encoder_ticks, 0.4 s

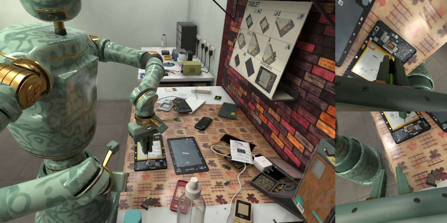R joints -5 65 10 123 132 -92 -40, 361 -287 70, 0 68 -74, 100 0 0, 20. L joints 97 -9 -97 82 115 -101 71, 426 -123 62, 2 0 -100, -79 -61 -2, 10. Torso joints 223. Base. Camera 552 -714 553, -8 87 -48, 100 10 1
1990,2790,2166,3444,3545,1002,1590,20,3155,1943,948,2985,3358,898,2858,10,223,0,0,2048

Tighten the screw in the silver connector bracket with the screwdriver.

1989,2790,2167,3444,3546,1001,1590,20,3224,1934,879,2987,3398,995,3433,0,223,0,0,2048
